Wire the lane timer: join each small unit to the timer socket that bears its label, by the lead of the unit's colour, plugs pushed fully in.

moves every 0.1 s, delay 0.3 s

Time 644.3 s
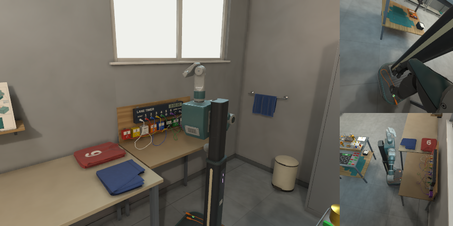C516 R591727605511596525515523404029t515525624i524569625m506569625r490540566l478539560e624628663

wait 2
R499503499e498503502
R499508499e498508502
R499514500e499513502
R500519499e500518501
R500523499e500522500
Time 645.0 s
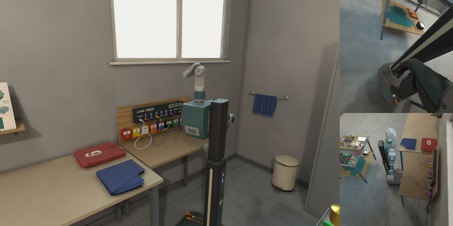C516 R591729605511596525515523404029t515525624i524569625m506569625r490540566l478539560e624630664

R500527499e500524499
R500526500e500523499
R500523500e500522500
R499523499e500522500
R499521499e500521501
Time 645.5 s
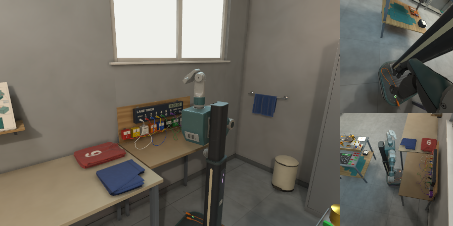C516 R591741605511596525515523404029t515525624i524569625m506569625r490540566l478539560e623641663

R499521499e500521501
R500522500e500521501
R500523500e500522500
R500523500e500522500
R499522499e500522500
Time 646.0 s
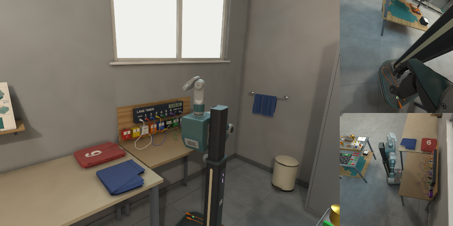C516 R591753605511596525515523404029t515525624i524569625m506569625r490540566l478539560e623653663

R499522499e500522500
R499522499e500521501
R500521500e500521501
R500522500e500521501
R500522500e500521501
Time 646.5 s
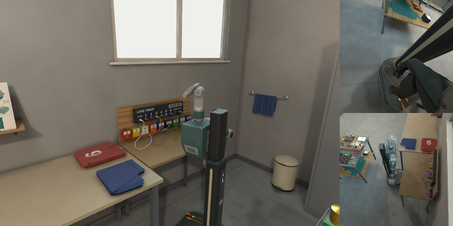C516 R591765605511596525515523404029t515525624i524569625m506569625r490540566l478539560e623665663

R499522499e500521500
R499520499e500520500
R500520500e500519501
R500518500e501518502
R500514500e501517503
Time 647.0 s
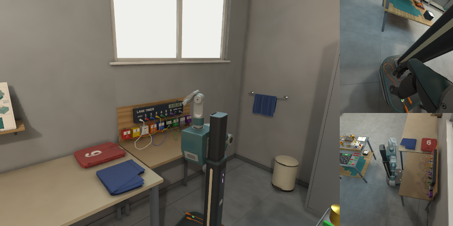C516 R591776605511596525515523404029t515525624i524569625m506569625r490540566l478539560e623676663

R500508499
hold
R500501499
hold
R499501500
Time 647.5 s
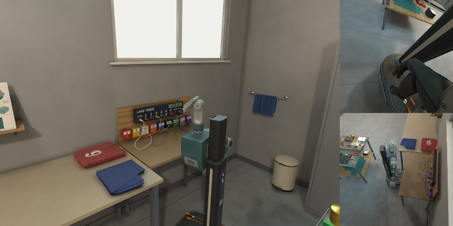C516 R591782605511596525515523404029t515525624i524569625m506569625r490540566l478539560e624683664

hold
hold
Re506500494
Re512500488
Re514500485
Re514500484
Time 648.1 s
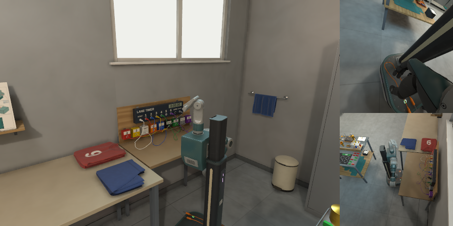C516 R591782605511596525515523404029t515525624i524569625m506569625r490540566l478539560e624683663

Re514501483
Re515500481
Re515500479
R500500499e515500478
Re511501482
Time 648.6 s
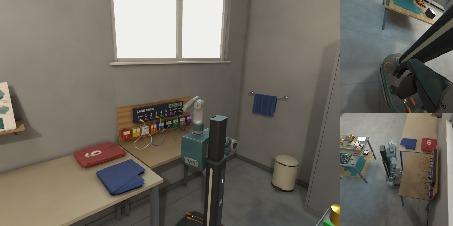C516 R591782605511596525515523404029t515525624i524569625m506569625r490540566l478539560e632683654

hold
hold
R498501500
R490505500499503500500
R480510500498507499500
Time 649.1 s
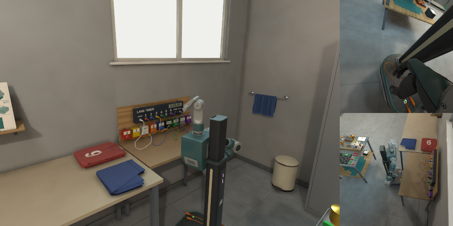C516 R591782605511596525515523404029t515525624i524569625m506569625r490540566l478539560e636684647

R468517501496511499500
R460521501495514499500
R457524502494516500500
R457524501494516500500
R457524501494516500500
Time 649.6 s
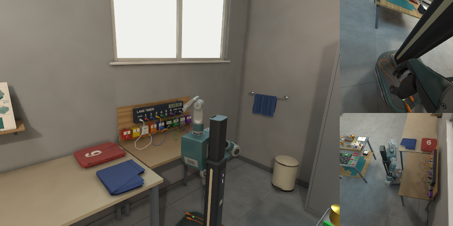C516 R580788605515597518502518402029t515525624i524569625m506569625r490540566l478539560e632694643

R457525501495516501500
R459526501495516501500
R460527501495515501500
R461527501495515502500
R461527501495515502500
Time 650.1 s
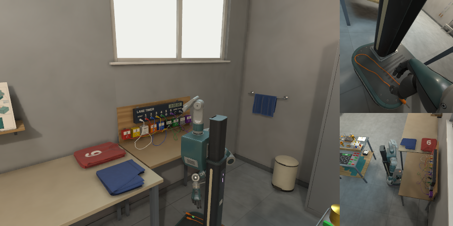C516 R558802605518598503473508404029t515525624i524569625m506569625r490540566l478539560e620709635

R461528500497510502500
R462527500499504501500
R469522499
R477516500500500500500
R488509500
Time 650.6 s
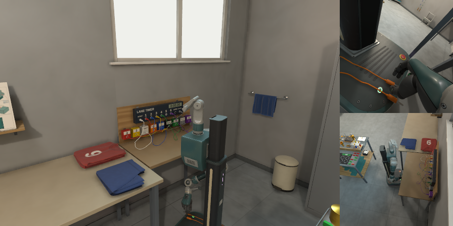C516 R537816605516598492454500411029t515525624i524569625m506569625r490540566l478539560e603721628

hold
hold
hold
hold
hold
hold
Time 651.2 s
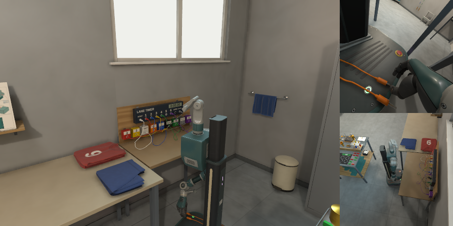C516 R531820605516598492454500411029t515525624i524569625m506569625r490540566l478539560e596724627

R501500500
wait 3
R506502497500499500500
R513505494500498500500
R518507492
R516508493
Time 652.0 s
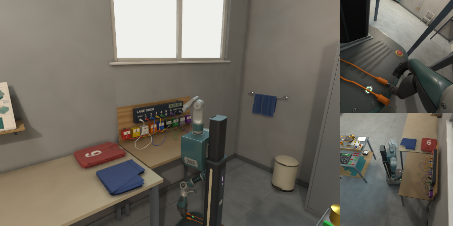C516 R532820605516598492455500411029t515525624i524569625m506569625r490540566l478539560e596724627

R512509494
R507508496
R502506498
R500505500
hold
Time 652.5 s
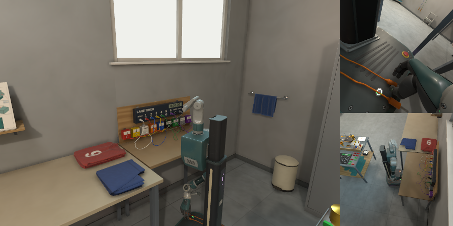C516 R539825602516598493456500410029t515525624i524569625m506569625r490540566l478539560e599723625

R500501500
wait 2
R501500501498499501500t500505500i500495500m500495500
R501500502497499502500
R501500502497500502500i500495500m500495500
Rt500504500i500495500m500495500
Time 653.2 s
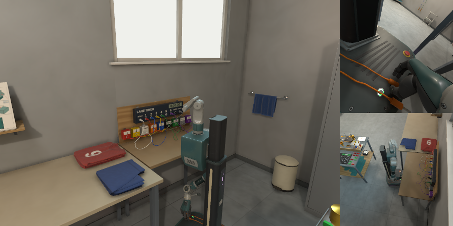C516 R539826602516598492456500410029t515525624i524569625m506569625r490540566l478539560e598724625

R501500500500500500500t500504500i500495500m500495500
Ri500495500m500495500
Rt500504500i500495500m500495500
Rt500504500i500495500m500495500
Rt500504500i500494500m500495500
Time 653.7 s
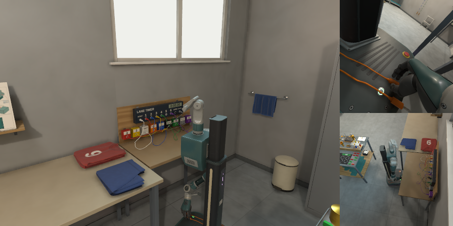C516 R540826603514598489457496410012t515533624i524559625m506560625r490540566l478539560e598724626

Rt500499500i500494500m500500499
R500501500t500504499i499498499m500497498
Rt500509497i499498498m500496497r500500498l501500498
Rt501511497m500495498r500500497
Rt500507498i500498499m500496499l500500497
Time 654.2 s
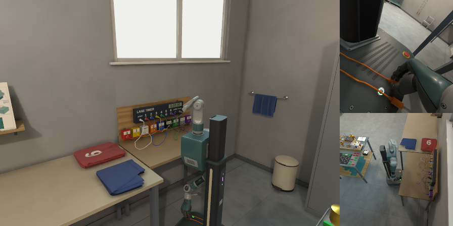C516 R540826602514598489457496410006t515534625i524553626m506557626r490540566l478539560e598724626

Rt500504499m500497499l500500499
Rt499500500i500499500m500499499r500500501l500500501
Rt500498500i500501500m500500499
R501501500t500497500i500502500m500501499
Rt500497500i500503500m500502500
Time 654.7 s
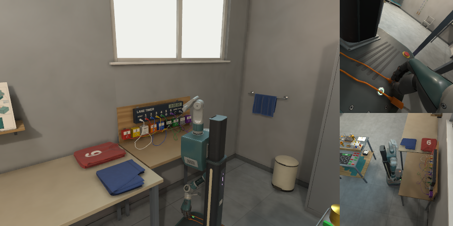C516 R539826602514598489457496410000t516538624i524552624m507556625r490540563l479539557e598724626

Rt499496500i500504500m500503500
Rt499493501i501509501m500507501r500500501
Rt499487501i500514501m500511501l500500501
Rt500490501r500500501
Rt500495500
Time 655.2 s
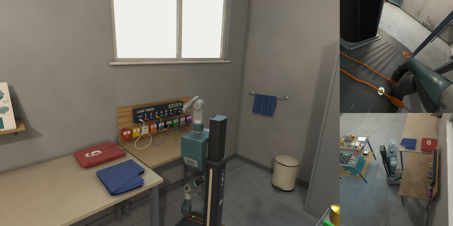C516 R540826603514598489457496410008t516534624i523555624m507558624r490540565l479539558e598724626

Ri500503500m499502500
hold
R500499499m500501500
R500498499501500501500
R501496499503500503500
R502492499505500506500
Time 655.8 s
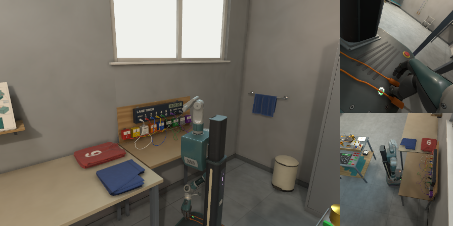C516 R540826603514598489457496410030t515524624i524569625m506569625r490540566l478539559e598724626

R501488499506500509500
R502489499506500508500
R501492499505500506500
R501495499503500504500
hold
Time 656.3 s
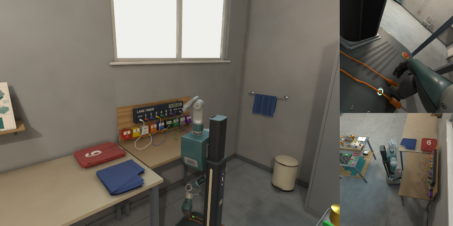C516 R540822602504600496457498410030t515524624i524569625m507569625r490540566l478539559e606720625

R500500499
hold
hold
hold
Rt500499500i500502500m500499499
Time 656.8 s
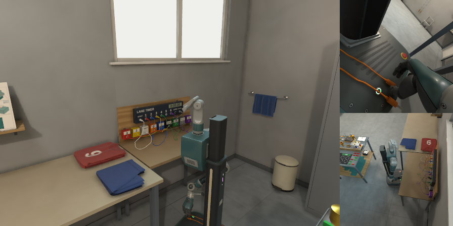C516 R540821602499600500457499410030t515524624i524569625m507569625r490540566l478539559e609719624

Rt500491501i499511502m499491494
Rt500479502i496524502m498478478
Rt500469500i494529500m499477462
Rt500472497i493525496m502486461
Rm501497474
Rt500493498m500499490
Rm500499494
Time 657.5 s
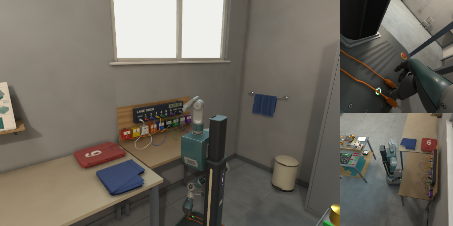C516 R540821602499600500457499410057t515499626i519596627m506545595r490540566l478539559e609719624

hold
hold
hold
hold
hold
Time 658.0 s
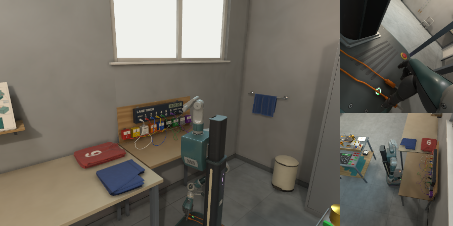C516 R540821602499600500457499410072t515488623i516606624m506544575r490540566l478539559e609719624

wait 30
R499502500t500502501i499494502
R498503499501501499500t500507502i499486502
Rt500512502i499483498
Rt500513501i500488496
Rt500510500i500491489
Ri501489485
Rt500502497i501489487
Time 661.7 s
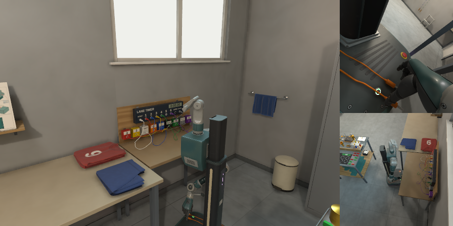C516 R539821602500600500456500410056t515496625i515589624m506544575r490540566l478539559e608720624

Rt501505493i502490493
Rt501510484i502491498
Rt501511484i501495500
Rt500510488i500495500
R500500500t501510495
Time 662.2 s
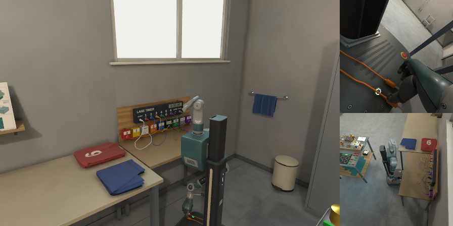C516 R539821602500600500456500410036t516507621i516573608m506544575r490540566l478539559e608720624

Rt501510499i500498500
Rt500501499i500498499m500500499
Rt500502499i501494498m500500497r500500498l501500498
Rt500499500i500499500m500499500r500500501l501500500
Rt501503500i500501500m500500501r500500501
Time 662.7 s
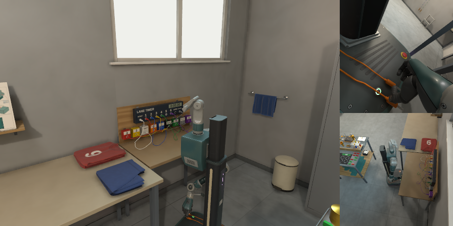C516 R540821602500600500456500410017t517524607i517567608m506544574r490540566l478539559e608720624

R500502500t500501500i500501500r500500501l500500501
R500508502t500503500i500502500
R500513502499499500500
R500517502
R500517501500500500500
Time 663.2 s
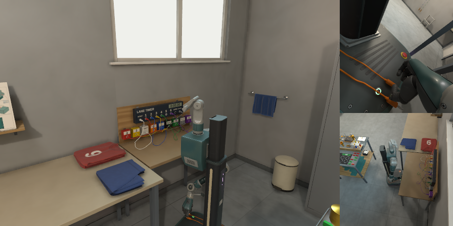C516 R540822602500600500456500410015t517525606i518566607m506543574r490540566l479539559e607720624

R500514500
R500510499
R499507499
R500504500
hold
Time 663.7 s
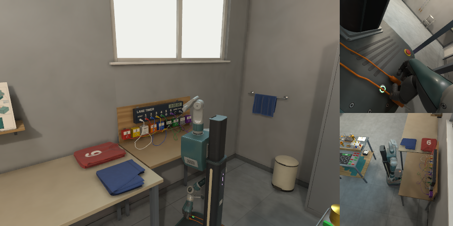C516 R540830603500600500457500410014t517527607i518567607m506544574r490540566l479539559e602723623

hold
hold
Rt500501500i500499501
Rt500504500i500496501
Rt500504500i500495500
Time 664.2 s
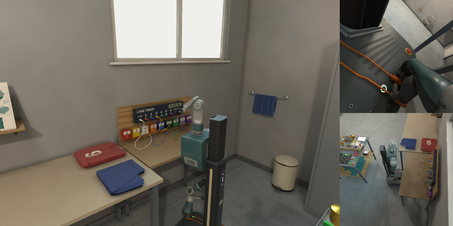C516 R540831603500600500457500410014t517527606i518567607m506544574r490540566l479539559e601723623

Rt500504500i500495500
Ri501494500
Rt500502500i501495500
Rt500502500i501494500
Rt500503500i501494500
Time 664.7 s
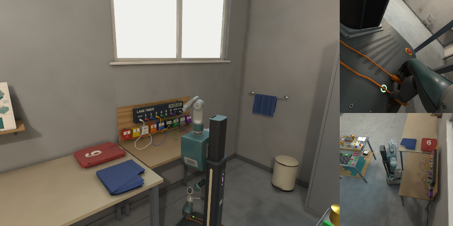C516 R540831603500600500457500410007t518531607i518563608m506544574r490540566l479539559e601723623

Rt500501500i500499500
Rt500501498i500498498m500500499r500500499
Rt500503497i500497496m500500497r500500497l500500497
hold
Rt500504498i501495498m500500497r500500497l501500497
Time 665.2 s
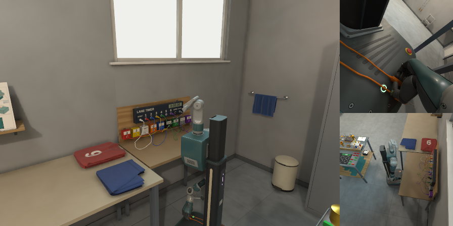C516 R540831603500600500457500410003t517532607i519558609m506544574r490540566l479539559e601723623

Ri501494498m500500497r500500497l501501498
Rm500500497l501501498
Rm500500497r500500497l500500498
Rm500500497l500500498
hold
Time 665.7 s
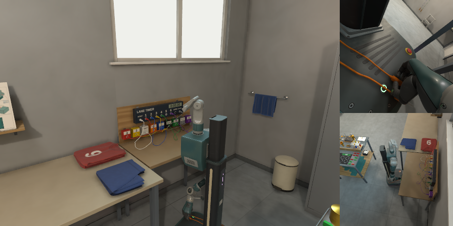C516 R540831603500600500457500410003t518533606i518558608m506544570r490540561l479540555e601723623

Rm500500497r500501498l500501499
hold
hold
Rm500501499r499502499l500501499
hold
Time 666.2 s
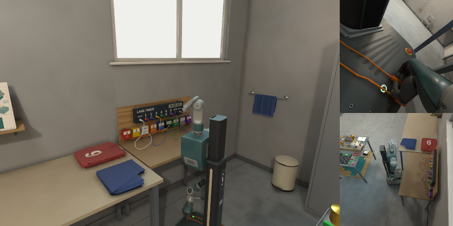C516 R540831603500600500457500410003t518533606i518558609m506544565r490540558l479540553e601723623

R500499499
R500495499
R500492500
R500490500
R500490500
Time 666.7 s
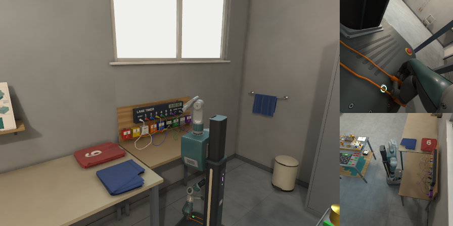C516 R540830603500600500457500410004t518533607i518558609m506545564r490542557l478542552e602723623

R499490500
R499491500
R500491500
R500492499
hold
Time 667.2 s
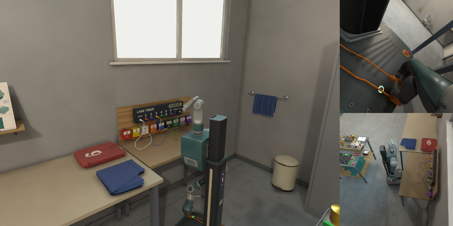C516 R540825603500600500457500410004t518533607i518558609m506545564r490542557l478542552e606721624

R500499500
hold
hold
R500490500
R501478500
R506466499504499500500
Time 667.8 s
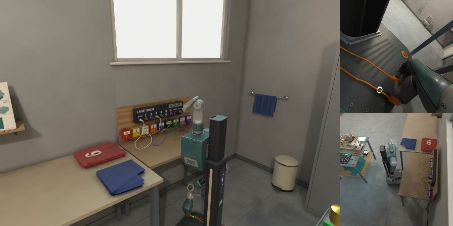C516 R540823603500600500457500410004t518533607i518558609m506545564r490542557l478542552e607720624

R513460497507497500500
R522461497509497501500
R530465497509497501500
R537471497509497501500
R539477496509497501500
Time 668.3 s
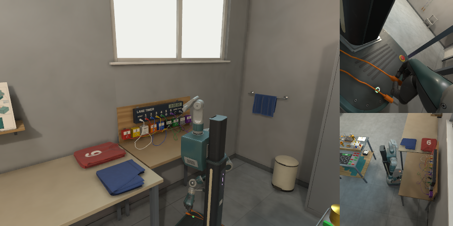C516 R545807603499600508459507409004t518533607i518558609m506545564r490542557l478542552e620712627

R535485497508497500500
R526490497506498500500
R513495499
R504499499
hold
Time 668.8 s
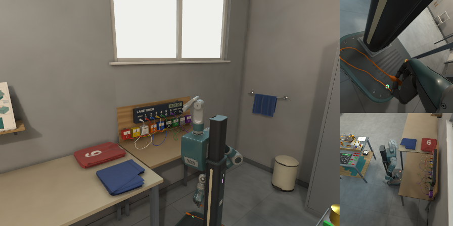C516 R563796602497598522463519409004t518533607i518558609m506545564r490542557l478542552e636698626

hold
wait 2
R500499500
R500497500
R500493500e500493500
R499490500e500489499
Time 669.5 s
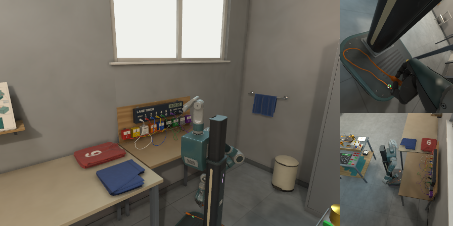C516 R564795602497597522463520409004t518533607i518558609m506545564r490542557l478542552e637697625

R499487499e499485500
R499484500e500483501
R500481500e500480501
R500478500e501478501
R500475500e502476501
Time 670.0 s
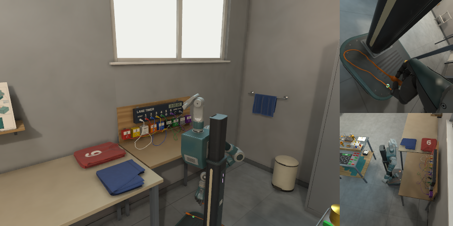C516 R564790602497597522463520409004t518533607i518558609m506545564r490542557l478542552e637691625

R499473500e502475501
R499475499e501476501
R499476499t499503499i501493497e501476501
R500478500e500477501
R500477500e501477501
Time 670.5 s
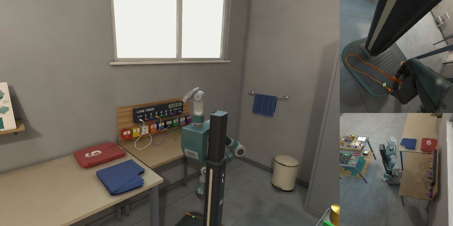C516 R564777602497597522463520409004t518533607i518558609m506545564r490542557l478542552e637679625

R499479500e500478501
R499479500e500478501
R499478500e500477500
R499477499e501476500
R499476499e501476501
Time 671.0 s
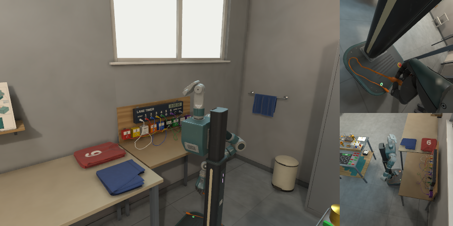C516 R564765602497597522463520409004t517532608i518557609m506545564r490542557l478542552e637667625

R500478500e500477501
R500478500e501477501
R499478500e500478501
R499478499e500478501
R499479500e500478501
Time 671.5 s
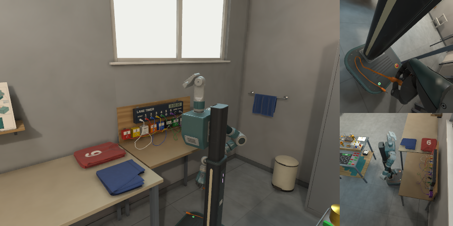C516 R564753602497597522463520409004t517532608i518557609m506545564r490542557l478542552e637655625

R500480500e500478501
R499478500e500478501
R499478499e500477501
R499477499t501504498i501495497e500476501
R499476500e501476501
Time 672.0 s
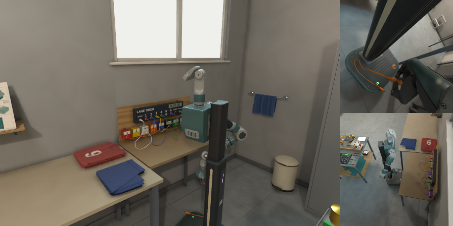C516 R564742602497597522463520409004t517532608i518557609m506545564r490542557l478542552e637644625

R499477500e501477501
R500480500e500478501
R500479499e500478501
R499479499e500478501
R499478500e500478501
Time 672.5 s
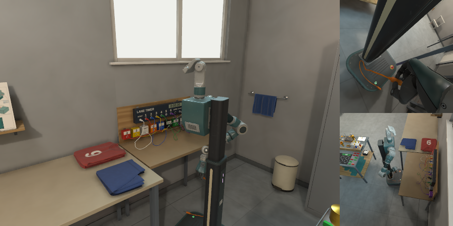C516 R564730602497597522463520409004t518532608i518557608m506545564r490542557l478542552e637633625

R499479500e500478501
R499478500e500478501
R499478499e501477501
R499478500e500477501
R499477499e500476501
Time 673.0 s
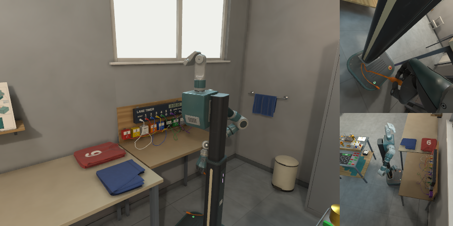C516 R564719602497597522463520409004t518532608i518557608m506545564r490542557l478542552e637621625

R499477500e500476502
R499476500e501476502
R499478500e501477501
R499479499t500505497e500477501
R499480499e499478501
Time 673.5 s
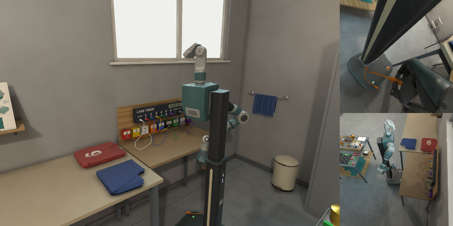C516 R564707602497597522463520409004t518532608i518557608m506545564r490542557l478542552e637609625

R499482500e499479501
R499486500e499482501
R500489500e500487501
R500492500e501491501
Re501495501
